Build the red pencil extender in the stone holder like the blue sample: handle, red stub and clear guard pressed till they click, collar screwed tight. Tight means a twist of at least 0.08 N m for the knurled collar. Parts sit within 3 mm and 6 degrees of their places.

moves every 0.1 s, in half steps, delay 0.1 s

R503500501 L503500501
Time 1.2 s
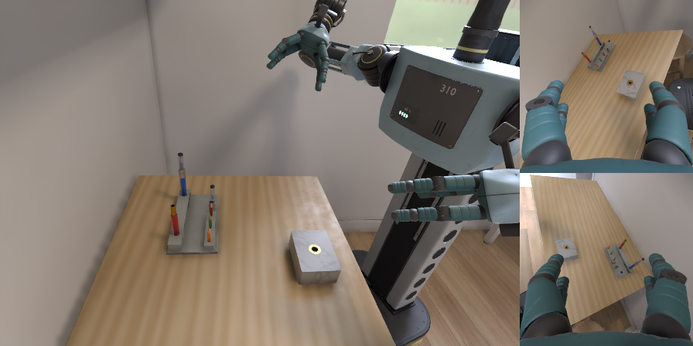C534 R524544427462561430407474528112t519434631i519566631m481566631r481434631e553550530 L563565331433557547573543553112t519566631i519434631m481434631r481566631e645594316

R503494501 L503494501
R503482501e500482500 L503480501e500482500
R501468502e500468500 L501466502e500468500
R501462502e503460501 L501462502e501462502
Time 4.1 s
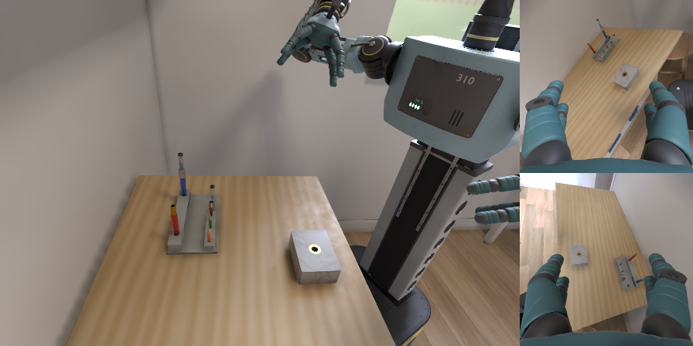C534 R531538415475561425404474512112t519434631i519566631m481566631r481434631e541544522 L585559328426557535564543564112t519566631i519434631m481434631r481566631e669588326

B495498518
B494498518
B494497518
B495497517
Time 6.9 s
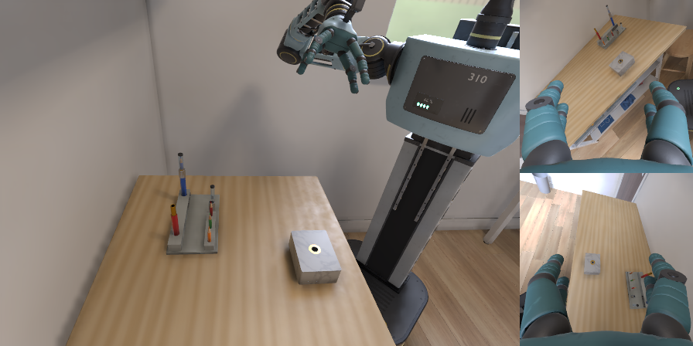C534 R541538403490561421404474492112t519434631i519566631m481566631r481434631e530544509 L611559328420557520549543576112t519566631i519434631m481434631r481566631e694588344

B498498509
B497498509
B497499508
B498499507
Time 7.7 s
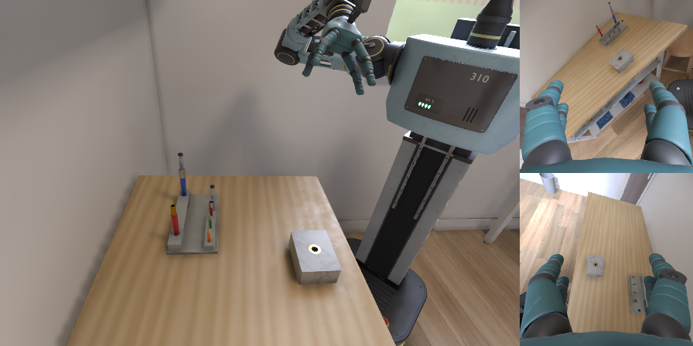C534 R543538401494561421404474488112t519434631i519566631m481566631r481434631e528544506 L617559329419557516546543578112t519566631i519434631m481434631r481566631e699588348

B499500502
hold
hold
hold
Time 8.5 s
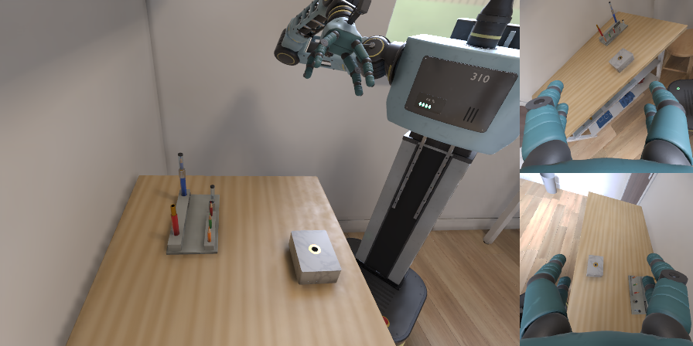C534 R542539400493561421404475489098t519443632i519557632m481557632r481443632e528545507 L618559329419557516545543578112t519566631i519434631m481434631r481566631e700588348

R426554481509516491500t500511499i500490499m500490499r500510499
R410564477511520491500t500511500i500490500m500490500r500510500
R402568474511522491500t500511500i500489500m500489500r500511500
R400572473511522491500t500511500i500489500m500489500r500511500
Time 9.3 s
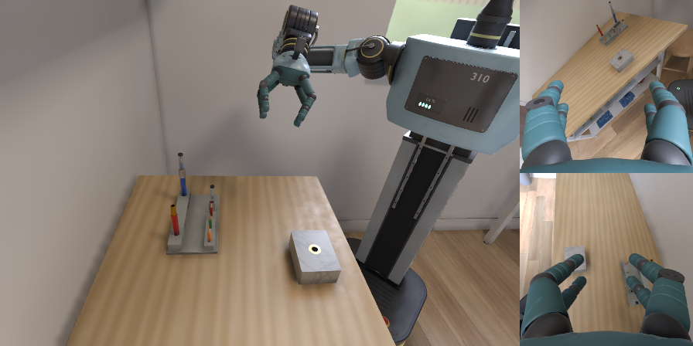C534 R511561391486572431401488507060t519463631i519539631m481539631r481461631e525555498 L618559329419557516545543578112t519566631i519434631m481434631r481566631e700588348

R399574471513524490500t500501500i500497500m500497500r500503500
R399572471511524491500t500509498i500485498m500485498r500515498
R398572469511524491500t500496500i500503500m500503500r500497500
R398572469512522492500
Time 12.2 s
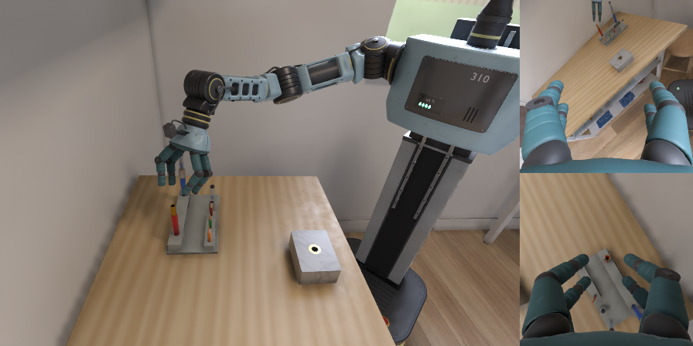C534 R461600376480586454409500540038t519474631i519527631m481527631r481473631e522563459 L618559329419557516545543578112t519566631i519434631m481434631r481566631e700588348

R496570491t500516495i500476492m500476492r500524492
R498570495498502501500t500506499i500491498m500491498r500509498
R501566497t500518494i500473489m500473489r500527489
R501558502t500495503i500509504m500509504r500491504
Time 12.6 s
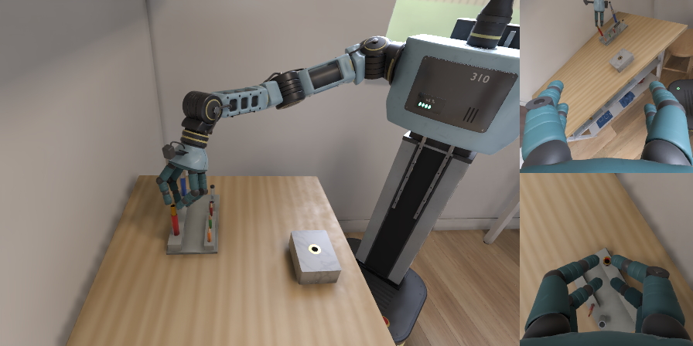C534 R461612375480586454409500541010t519485628i519511627m481511627r481489627e524567457 L618559329419557516545543578112t519566631i519434631m481434631r481566631e700588348

R501546502t500493503m500511504r500489504
R503538501t500490503i500515505
R503522501t500496501i500508502
Ri500503501
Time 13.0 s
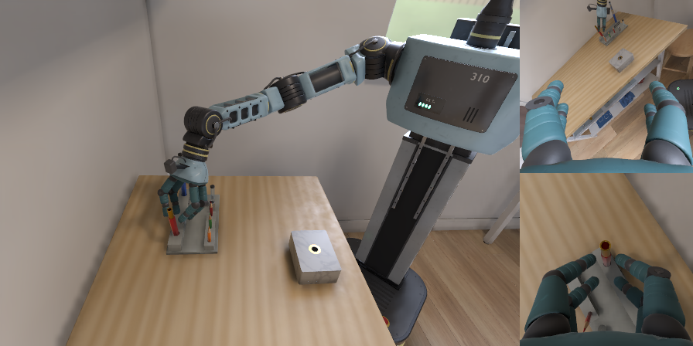C534 R461619374479586453409500541028t519477631i519522631m481521631r481479631e525569456 L618559329419557516545543578112t519566631i519434631m481434631r481566631e700588348

R502502504
Rt500505500i500494500m500496500r500504500
hold
Rt500505500i500494499m500496500r500504500
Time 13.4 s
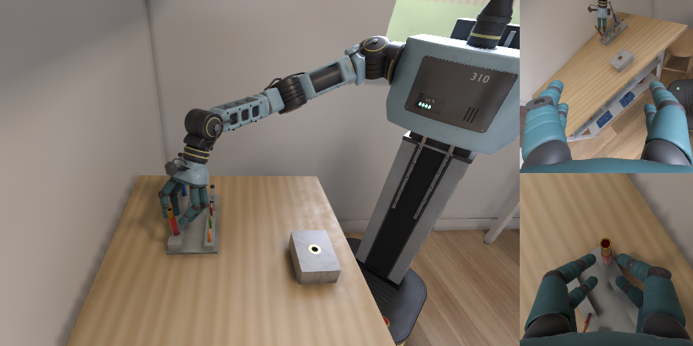C534 R461619375479586453409500541022t519481631i519519631m481519631r481481631e525569456 L618559329419557516545543578112t519566631i519434631m481434631r481566631e700588348

Rt500505500i500494499m500496500r500504500
Rt500505500i500494500m500496500r500504500
Rt500505500m500496500r500504500
Rt500505500i500496500m500496500r500504500
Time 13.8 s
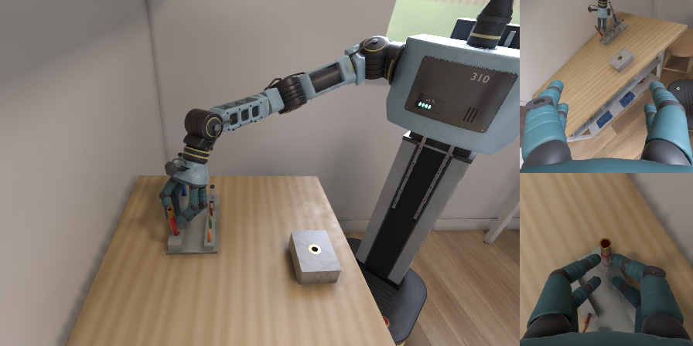C534 R461619375479586453409500541010t519487631i519513631m481515631r481485631e525569456 L618559329419557516545543578112t519566631i519434631m481434631r481566631e700588348

Rt500505500i500495500m500496500r500504500
Rt500505500i500495500m500496500r500504500
Rt500505500i500495500m500496500r500504500
Rt500500499i500495500m500496500r500504500
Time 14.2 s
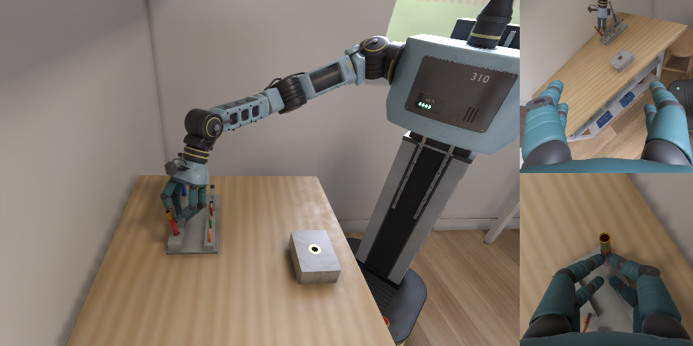C534 R461619375479586453409500541000t519492631i519508631m481510631r481490631e525569456 L618559329419557516545543578112t519566631i519434631m481434631r481566631e700588348

Rt500499500m500496500r500504500
Rm500498501r500502501
Rt500508497i500491495m500492496r500508496
Ri500489494m500491495r500509495
Rt500510497i500489494m500490495r500510495
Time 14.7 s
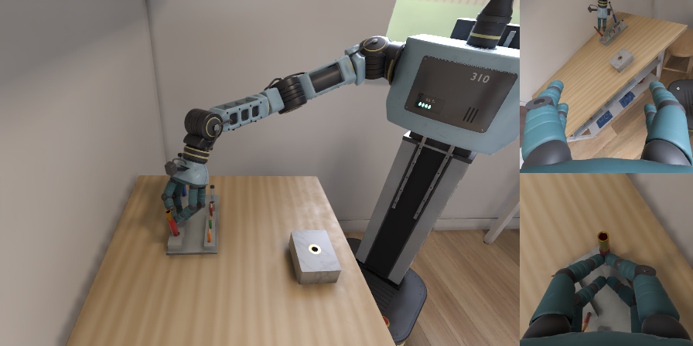C534 R461619375479586453409500541000t519493631i519505631m481506630r481494630e525569456 L618559329419557516545543578112t519566631i519434631m481434631r481566631e700588348

Rt500509496i500488494m500490495r500510495
Rt500510496i500486493m500489495r500511495
Rt500510495i500485492m500488494r500512494
Rt500511495i500483491m500487493r500513493
Rt500512494i500482490m500486492r500514492
Rt500509495i500485492m500488494r500512494
Rt500500498i500497497m500499498r500501498
Rt500488500i500511500m500512501r500488501
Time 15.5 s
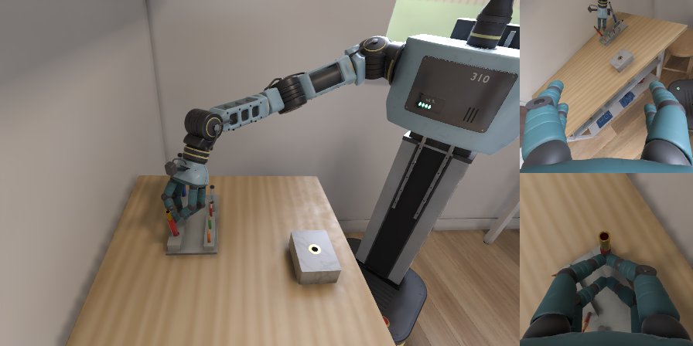C534 R461619375479586453409500541000t519493631i519506631m481506630r481494630e525569456 L618559329419557516545543578112t519566631i519434631m481434631r481566631e700588348

Rt500485501i500517501m500516502r500484502
Rm500514502r500486502
hold
Ri500504500m500504500r500496500
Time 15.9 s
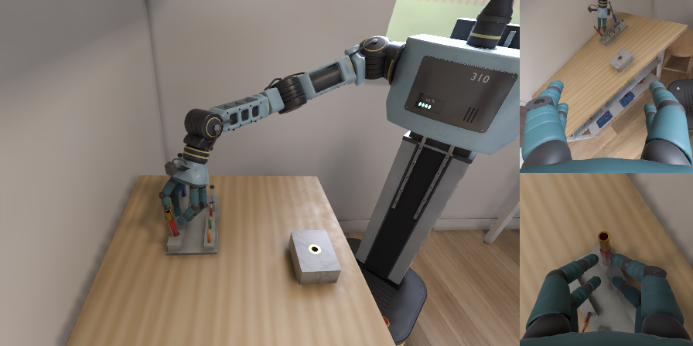C534 R461619375479586453409500541024t519479631i519520632m481519631r481481631e525569456 L618559329419557516545543578112t519566631i519434631m481434631r481566631e700588348

hold
hold
hold
R499498494508500499500
R499496487515502495500
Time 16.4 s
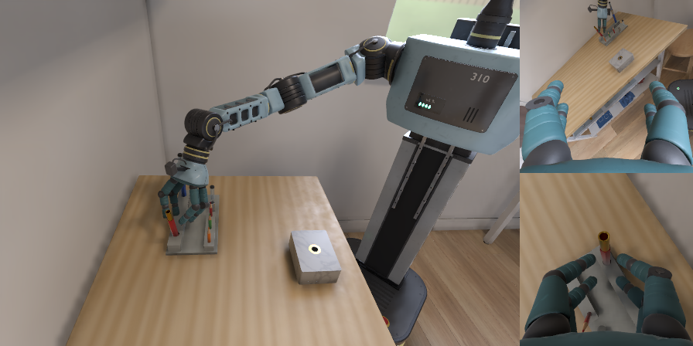C534 R461619375479586454409500541028t519478631i519522631m481522631r481478631e525568455 L618559329419557516545543578112t519566631i519434631m481434631r481566631e700588348

R495494480522502495500
R498490481522502495500
R501490488516502497500
R503492497510502498500
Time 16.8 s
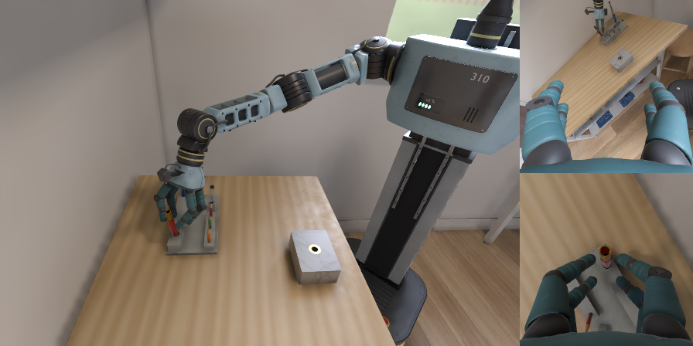C534 R460618371482592464409499542028t519478631i519522631m481522631r481478631e527561442 L618559329419557516545543578112t519566631i519434631m481434631r481566631e700588348

hold
R503498503
hold
Rt500506500i500494500m500495500r500505500
hold
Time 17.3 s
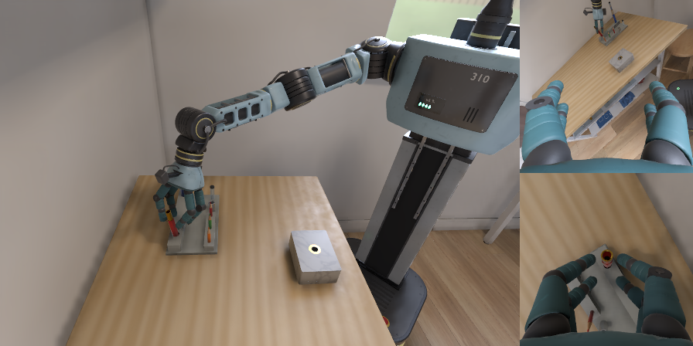C534 R460618371482592466409498542028t519478631i519522631m481522631r481478631e528560440 L618559329419557516545543578112t519566631i519434631m481434631r481566631e700588348

Rt500506500i500494500m500495500r500505500
Rt500506500i500494500m500495500r500505500
Rt500506500i500494500m500495500r500505500
Rt500506500i500494500m500495500r500505500
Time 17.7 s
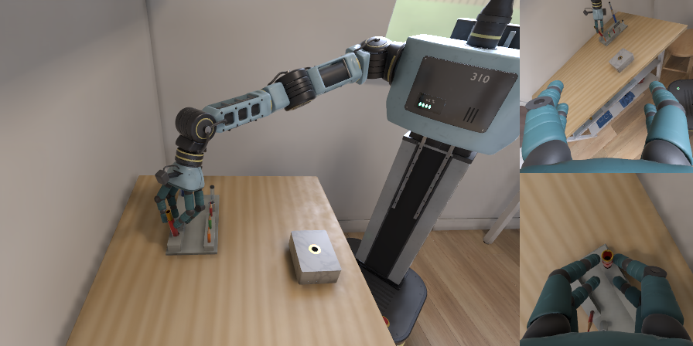C534 R460618371482592466409498542012t519486631i519515631m481516631r481484631e527560440 L618559329419557516545543578112t519566631i519434631m481434631r481566631e700588348

Rt500501500i500499500m500495500r500505500
Ri500499499m500495500r500505500
Rm500495500r500505500
Rm500495500r500505500
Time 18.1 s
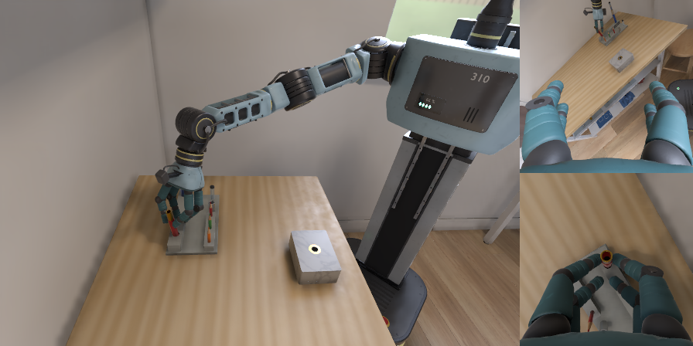C534 R460618371482592466409498542011t519487632i519514632m481510631r481490631e527560440 L618559329419557516545543578112t519566631i519434631m481434631r481566631e700588348

Rm500495500r500505500
Rt500504498i500494498m500497498r500503498
Rt500508497i500488496m500492496r500508496
Rt500512495i500482492m500486492r500514492
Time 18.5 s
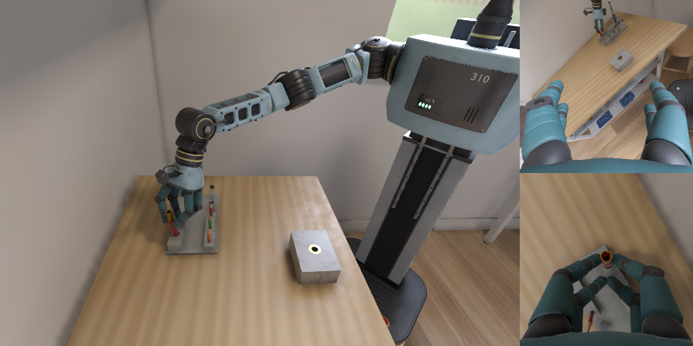C534 R460618371482592466409498542010t519488631i519514631m481507631r481493631e527560440 L618559329419557516545543578112t519566631i519434631m481434631r481566631e700588348

hold
Rt500511495
Rm500487493
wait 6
R504496509487500506500
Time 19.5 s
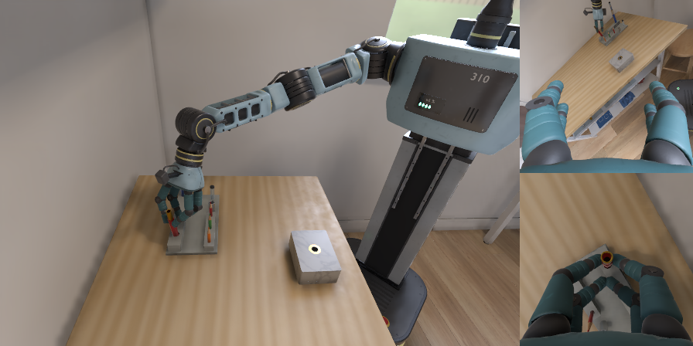C534 R460618371482592466409498542008t519489631i519513631m481505630r481494630e527560440 L618559329419557516545543578112t519566631i519434631m481434631r481566631e700588348

R506490517476500509500
R507482521469500510500
R507472521471500509500e494546588
R507448515479498507500
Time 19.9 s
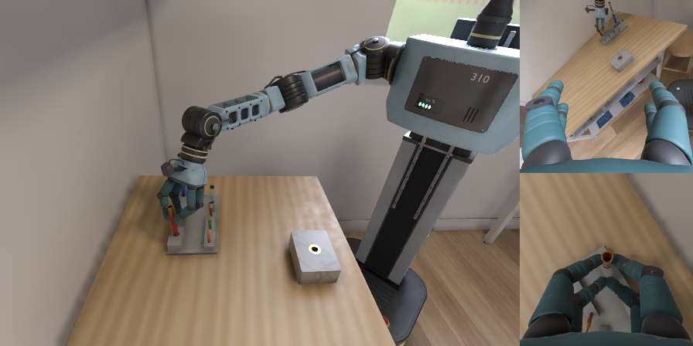C534 R460616374478586454410499543008t519489631i519513631m481505630r481494630e525568455 L618559329419557516546543578112t519566631i519434631m481434631r481566631e700588348

R508424507
R521404502
R539398500
R572422500
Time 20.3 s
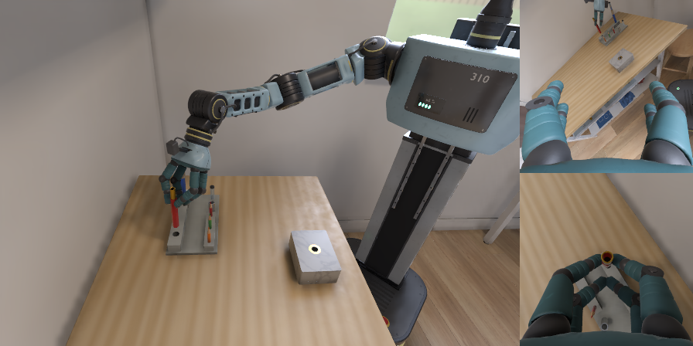C534 R463603374476583450409499542008t519489631i519513631m481505630r481494630e523567462 L618559329419557516546543578112t519566631i519434631m481434631r481566631e700588348

R606454500
R627486499
R638502499
R640512498
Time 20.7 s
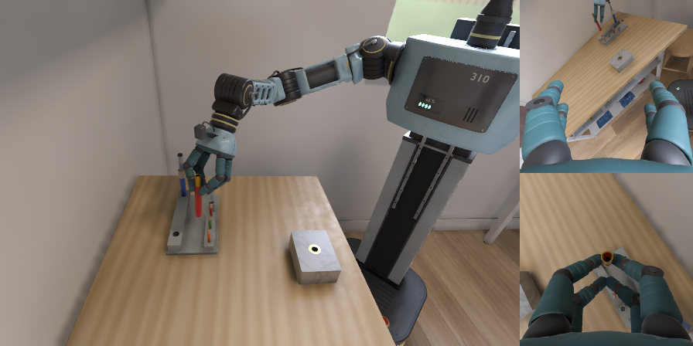C534 R481597374475583450409499542007t519489631i519513631m481505630r481494630e523569470 L618559329419557516546543578112t519566631i519434631m481434631r481566631e700588348

R640516498e514528526
R642516497501498497500
R642516497
R642516497
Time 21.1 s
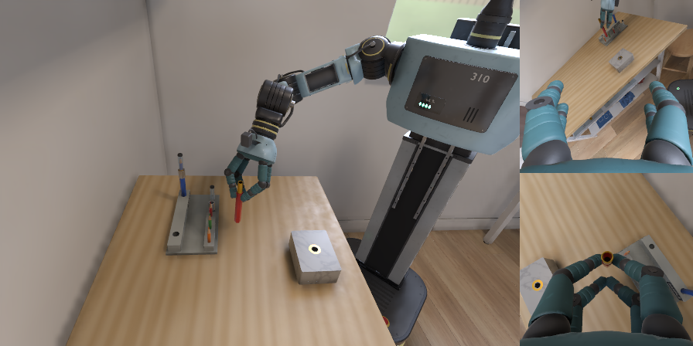C534 R503599373476583450409499542007t519489631i519513631m481505630r481494630e526573474 L618559329419557516546543578112t519566631i519434631m481434631r481566631e700588348

R640516498
R640516498499498498500
R640516498
R635514498
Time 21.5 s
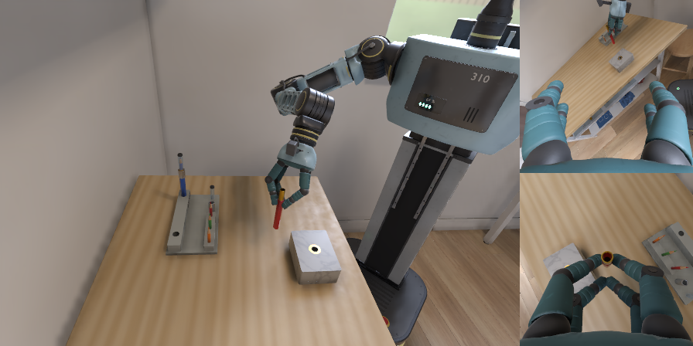C534 R526602372476583450409499542007t519489631i519513631m481505630r481494630e528577473 L618559329419557516546543578112t519566631i519434631m481434631r481566631e700588348

R624514498
R603510499
R577508500
R547504501
